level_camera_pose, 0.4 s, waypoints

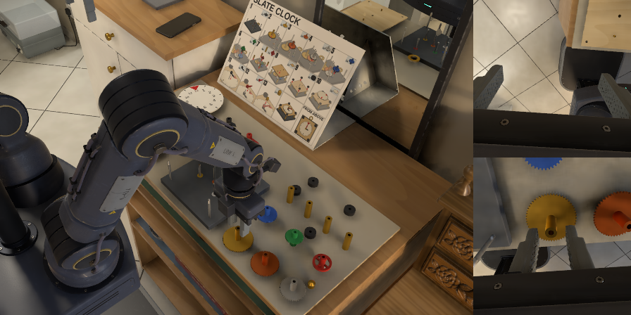R 12 843 616, 0 100 0, 65 0 -76, 30. L -391 576 1095, 0 100 0, 65 0 -76, 110. Base. Camera 914, 1 71 70, 100 -1 0
R503711404500600500565500424030 L402644524500600500565500424110 B500500500

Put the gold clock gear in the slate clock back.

R503715404500600500565500424030
